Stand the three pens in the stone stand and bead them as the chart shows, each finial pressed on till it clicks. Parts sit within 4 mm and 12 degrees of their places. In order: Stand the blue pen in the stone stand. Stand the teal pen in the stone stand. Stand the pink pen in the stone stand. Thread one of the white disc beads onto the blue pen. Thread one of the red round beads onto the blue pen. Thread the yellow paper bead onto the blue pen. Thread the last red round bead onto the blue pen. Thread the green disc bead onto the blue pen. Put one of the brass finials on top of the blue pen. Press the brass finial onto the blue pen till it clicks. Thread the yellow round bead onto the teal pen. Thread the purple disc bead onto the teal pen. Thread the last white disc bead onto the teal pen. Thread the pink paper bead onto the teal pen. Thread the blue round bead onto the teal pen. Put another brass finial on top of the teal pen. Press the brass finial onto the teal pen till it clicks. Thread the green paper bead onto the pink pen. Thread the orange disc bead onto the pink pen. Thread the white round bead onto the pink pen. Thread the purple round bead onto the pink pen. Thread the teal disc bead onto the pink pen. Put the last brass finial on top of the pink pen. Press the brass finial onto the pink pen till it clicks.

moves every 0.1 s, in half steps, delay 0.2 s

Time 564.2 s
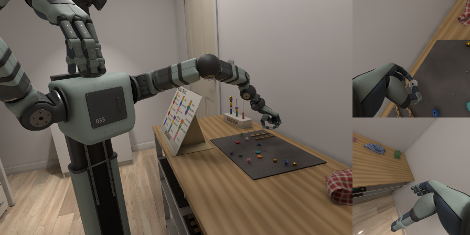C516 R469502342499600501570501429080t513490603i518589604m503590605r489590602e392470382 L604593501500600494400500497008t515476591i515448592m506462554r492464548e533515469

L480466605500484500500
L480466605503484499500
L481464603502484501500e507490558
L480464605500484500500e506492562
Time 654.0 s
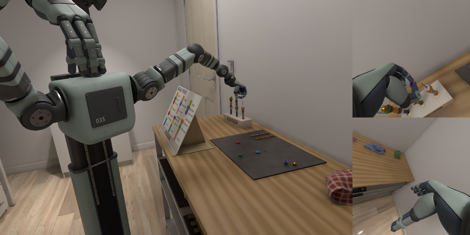C516 R469502342500600500570501429080t513490603i518589604m503590605r489590602e392471382 L594576582508598484411500455005t515474590i516451591m505462554r491465549e526504532

hold
L499498488497500501500
L503500479494500504500
L501504483
L499510493
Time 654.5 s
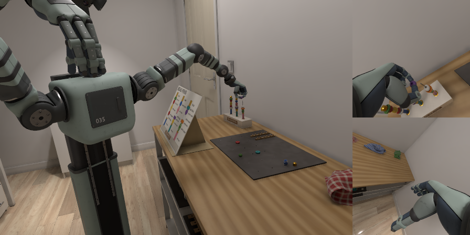C516 R469502342500600501570501429080t513490603i518589604m503590605r489590602e392471382 L594576581507598483411499455005t515474590i516451591m505462554r491465549e526504532

L498508499
L497508501
L497516501
L496526500
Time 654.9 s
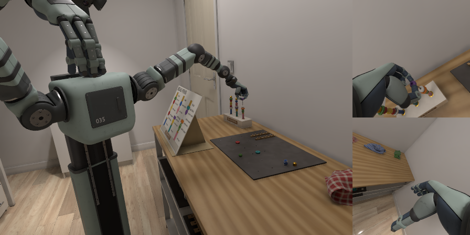C516 R469502342500600501570501429080t513490603i518589604m503590605r489590602e392471382 L594578578506598482411497455005t515474590i516451591m505462554r491465549e527504531

L498530499
L498528499
L497514501
hold
